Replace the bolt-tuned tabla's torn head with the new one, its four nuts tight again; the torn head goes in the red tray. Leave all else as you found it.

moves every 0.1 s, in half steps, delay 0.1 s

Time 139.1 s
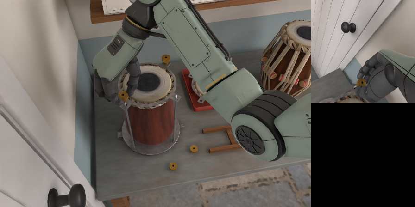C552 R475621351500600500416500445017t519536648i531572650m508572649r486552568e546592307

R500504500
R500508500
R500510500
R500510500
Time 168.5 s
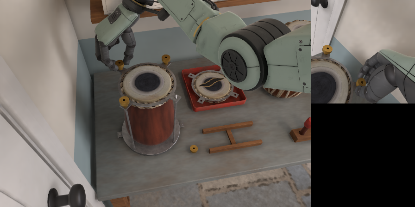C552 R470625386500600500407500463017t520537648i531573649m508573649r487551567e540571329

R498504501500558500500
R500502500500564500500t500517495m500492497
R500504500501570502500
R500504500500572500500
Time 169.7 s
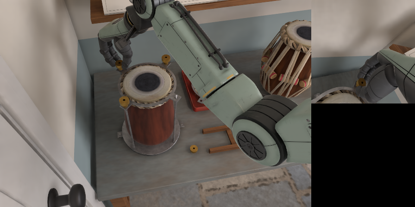C552 R470625386500600501421499562017t519536648i531573649m508573649r487551567e547593306

Rt500499500i500501500m500501500
hold
Rt500500499i500501500m500501500
R500502500t500499500i500501500m500501500
Rt500497500i500504500m500504500
Rt500496500i500504500
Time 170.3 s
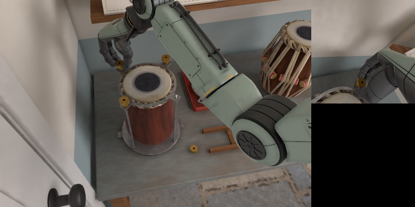C552 R470626386500600501421500561022t519534648i531575649m508575650r487551567e546593306

Rt500498500m500503500r500499501
Rt501500500i500502500m500503500r500498506
R500500500499488498500i500502500
R500498500499462498500m500502500r500499507
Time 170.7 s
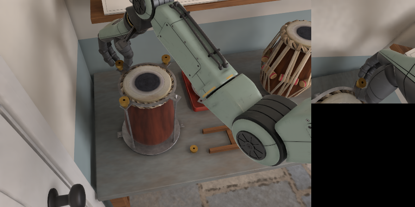C552 R470626386500600501421500561029t519531648i531579649m508579650r487550569e546593306

R501496502500440500500r500499507
R501498502498430501500r500499506
R501498502498428501500
R500498500498430501500
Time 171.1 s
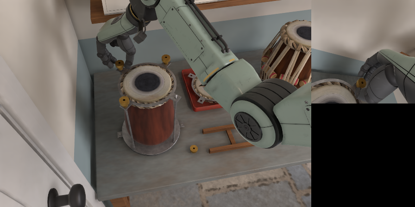C552 R469626386501600501405501532030t519532648i531580649m508581650r487548577e546588313

R500500500498432501500r500500501
R500498500498440501500
R500498500498466501500
R502498499500490500500
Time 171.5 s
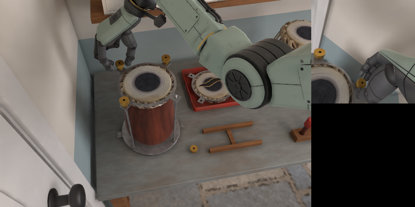C552 R469625386500600500403500475030t519532648i531580649m508581650r487548580e542576325

hold
R500500500500500500500
R500500500
hold
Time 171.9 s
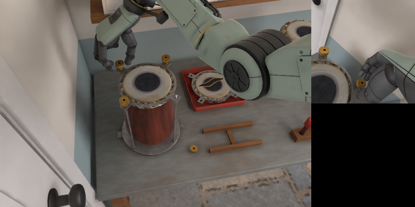C552 R469625386500600500405500470030t519532648i531580649m508581650r487548580e541574327

hold
R482502518
R462504531503500501500
R450502512504500500500
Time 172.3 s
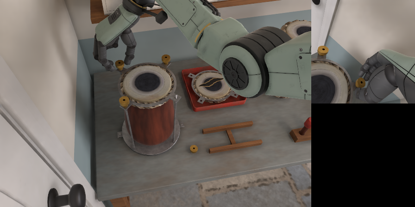C552 R468626388500600500404500470030t519531648i531580649m508581650r487548580e540572328

R453502488507500501500
R488500486
R530498493505500502500
R544500489t501499501
